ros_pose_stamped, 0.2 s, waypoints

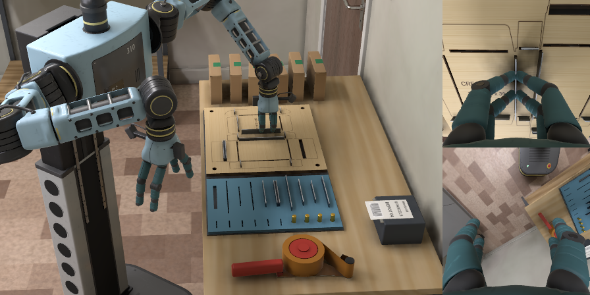R 437 -254 1168, 0 0 -100, 0 100 0, 112, tips 19 -66 131, 19 66 131, -19 66 131, -19 -66 131. L 278 499 836, 0 0 -100, 56 -83 0, 0, tips 19 5 130, 19 -7 130, -19 -7 130, -19 5 130. Base. Camera 1151 -1137 2056, -44 69 -57, 85 53 -2
right_pose: {position: {x: 0.4372, y: -0.2540, z: 1.1684}, orientation: {x: 0.000, y: -1.000, z: 0.000, w: 0.001}}
right_gripper: {position: 0.1117}
right_thumb: {thumb_x: 0.0186, thumb_y: -0.0658, thumb_z: 0.1312}
right_index: {index_x: 0.0186, index_y: 0.0657, index_z: 0.1312}
right_middle: {middle_x: -0.0186, middle_y: 0.0657, middle_z: 0.1312}
right_ring: {ring_x: -0.0186, ring_y: -0.0657, ring_z: 0.1312}
left_pose: {position: {x: 0.2781, y: 0.4994, z: 0.8362}, orientation: {x: -0.956, y: -0.294, z: 0.001, w: 0.002}}
left_gripper: {position: 0.0000}
left_thumb: {thumb_x: 0.0186, thumb_y: 0.0052, thumb_z: 0.1302}
left_index: {index_x: 0.0186, index_y: -0.0071, index_z: 0.1302}
left_middle: {middle_x: -0.0186, middle_y: -0.0069, middle_z: 0.1302}
left_ring: {ring_x: -0.0186, ring_y: 0.0053, ring_z: 0.1302}
base: {forward: 0.0000, left: 0.0000, turn_left: 0.000}

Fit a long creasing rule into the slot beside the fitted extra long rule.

right_pose: {position: {x: 0.4373, y: -0.2540, z: 1.1684}, orientation: {x: 0.000, y: -1.000, z: 0.000, w: 0.001}}
left_pose: {position: {x: 0.2781, y: 0.4994, z: 0.8328}, orientation: {x: -0.956, y: -0.295, z: 0.001, w: 0.001}}
left_gripper: {position: 0.0004}
left_thumb: {thumb_x: 0.0187, thumb_y: -0.0093, thumb_z: 0.1223}
left_index: {index_x: 0.0186, index_y: 0.0158, index_z: 0.1163}
left_middle: {middle_x: -0.0186, middle_y: 0.0161, middle_z: 0.1172}
left_ring: {ring_x: -0.0186, ring_y: -0.0168, ring_z: 0.1160}
base: {forward: 0.0000, left: -0.0001, turn_left: 0.000}
